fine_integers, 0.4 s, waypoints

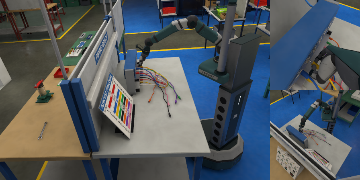R 470 551 167, -27 62 -74, 71 -39 -59, 1, tips 18 35 105, 19 57 107, 6 46 63. Base. Camera -841 1355 964, 72 -41 -55, -54 -84 -9
47001,55075,16694,-21458,-10733,-567,137,1825,3490,10549,1851,5700,10740,644,4555,6278,0,0,0

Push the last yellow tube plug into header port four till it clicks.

46730,54616,16724,-21468,-10739,-549,0,2094,4494,10154,2051,4701,10139,644,4554,6078,2,4,0
